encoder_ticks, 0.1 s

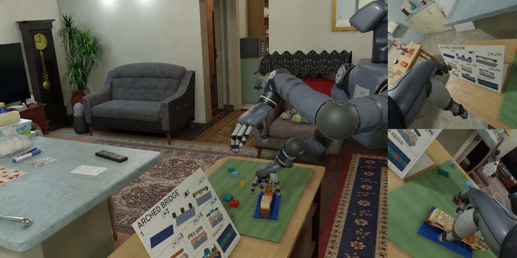R joints 16 16 -52 115 -14 -96 63, 455 -62 112, 3 -3 -100, 97 -22 4, 60, tips 15 -2 125, 19 98 126, 5 46 94, -10 40 66, -21 39 60. L joints 95 41 -81 118 61 -105 95, 532 162 395, 0 0 -100, -91 -42 0, 96, tips 15 12 123, 21 -106 124, 4 -106 125, -13 -107 122, -28 -104 102. Torso joints 728. Base. Camera 628 1285 792, 7 -96 -29, -100 -5 -6
2232,2225,1453,3351,1883,956,2759,60,15,-2,125,19,98,126,5,46,94,-10,40,66,-21,39,60,3126,2514,1124,3394,2740,857,3134,96,15,12,123,21,-106,124,4,-106,125,-13,-107,122,-28,-104,102,728,0,0,2048

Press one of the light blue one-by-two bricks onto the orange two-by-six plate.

2232,2225,1453,3351,1883,956,2759,72,15,-12,123,15,106,123,6,43,79,-10,40,66,-21,39,60,3126,2514,1124,3394,2740,857,3134,96,15,12,123,21,-106,124,4,-106,125,-13,-107,122,-28,-104,102,728,0,0,2048
